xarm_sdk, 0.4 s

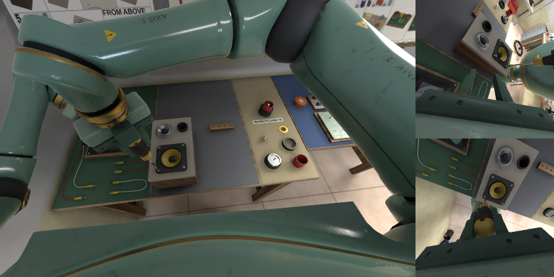R 306 141 280, 0 0 -100, 59 -81 0, 31. L 445 267 186, -25 -70 -67, -83 -20 52, 40. Base. Head -5 59. Camera 126 -6 598, 51 -4 -86, -9 -100 0
right.set_servo_cartesian([306.1, 141.1, 279.6, 179.9, -0.2, 36.0])
right.set_gripper_position(242)
left.set_servo_cartesian([445.0, 267.0, 185.9, 142.0, -32.4, -54.0])
left.set_gripper_position(306)
base.move(0.0, 0.0, 0.0)
head.move(-4.9, 59.4)

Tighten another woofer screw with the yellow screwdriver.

right.set_servo_cartesian([303.6, 142.0, 277.7, 179.9, -0.1, 87.0])
right.set_gripper_position(5)
left.set_servo_cartesian([445.0, 267.1, 185.9, 142.2, -32.5, -54.1])
base.move(0.1, 0.2, 0.0)
